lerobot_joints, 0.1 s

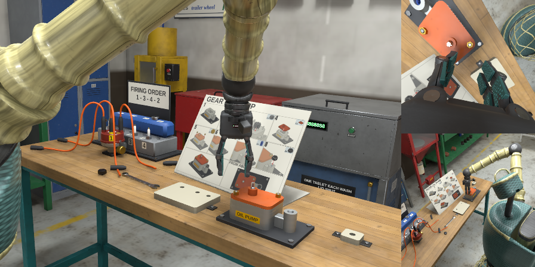R joints 145 43 26 117 -62 -60 2, 645 -298 131, 0 -1 -100, -68 73 -1, 56. Torso joints 545. Camera -68 -946 447, 66 72 -23, 74 -67 3
{"j1.pos": 144.9, "j2.pos": 43.5, "j3.pos": 26.3, "j4.pos": 117.3, "j5.pos": -62.4, "j6.pos": -59.6, "j7.pos": 1.7, "grip.pos": 50, "t1.pos": 545.1}

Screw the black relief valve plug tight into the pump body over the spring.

{"j1.pos": 142.1, "j2.pos": 41.0, "j3.pos": 31.9, "j4.pos": 120.0, "j5.pos": -62.8, "j6.pos": -59.2, "j7.pos": -8.3, "grip.pos": 50, "t1.pos": 545.3}
